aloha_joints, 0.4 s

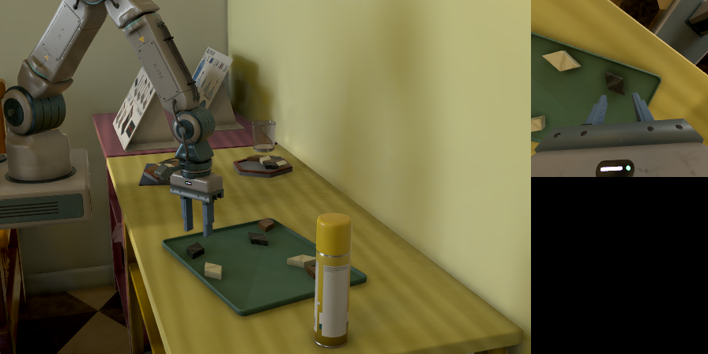R joints 47 34 5 117 -5 29 -77, 390 -305 57, 1 0 -100, -62 78 -1, 45. Torso joints 523. Base. Camera 182 -1650 592, 24 92 -30, 97 -26 0
[0.820, 0.596, 0.087, 2.039, -0.094, 0.501, -1.339, 0.41, 0.523, 0.000, 0.000, 0.000]

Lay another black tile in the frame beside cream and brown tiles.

[0.877, 0.639, 0.103, 2.020, -0.119, 0.482, -1.426, 0.41, 0.523, 0.000, 0.000, 0.000]
